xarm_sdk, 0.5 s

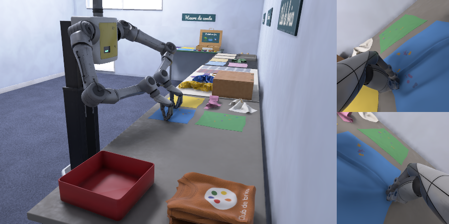R 554 -109 18, 3 0 -100, 100 4 3, 0, tips 17 42 136, 26 52 135, 6 54 136, -11 51 132. L 546 122 18, 3 0 -100, -100 -3 -3, 0, tips 17 -41 136, 25 -52 135, 6 -55 137, -11 -52 132. Base. Camera 1018 -1572 586, -28 90 -33, 95 31 3
right.set_servo_cartesian([554.0, -109.0, 18.2, 178.4, 0.1, 92.2])
right.set_gripper_position(0)
right.move_thumb(17.0, 42.4, 136.1)
right.move_index(25.7, 52.0, 135.0)
right.move_middle(6.5, 54.1, 136.1)
right.move_ring(-11.3, 51.2, 131.7)
left.set_servo_cartesian([546.3, 122.0, 18.0, -178.4, 0.0, -88.1])
left.set_gripper_position(0)
left.move_thumb(16.9, -41.5, 135.7)
left.move_index(25.2, -52.2, 134.9)
left.move_middle(6.5, -54.7, 136.7)
left.move_ring(-11.3, -51.9, 131.6)
base.move(0.0, 0.0, 0.0)

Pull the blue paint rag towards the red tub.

right.set_servo_cartesian([554.2, -109.6, 15.2, 178.5, 0.2, 92.1])
right.move_thumb(22.4, 79.4, 117.5)
right.move_index(19.1, 33.0, 125.4)
right.move_middle(5.5, 40.8, 129.4)
right.move_ring(-11.3, 51.0, 131.7)
left.set_servo_cartesian([546.2, 122.3, 15.6, -178.5, 0.1, -88.1])
left.move_thumb(21.1, -77.5, 118.2)
left.move_index(20.0, -34.6, 126.6)
left.move_middle(5.7, -42.0, 130.3)
left.move_ring(-11.3, -51.7, 131.5)
base.move(-0.1, 0.2, 0.0)
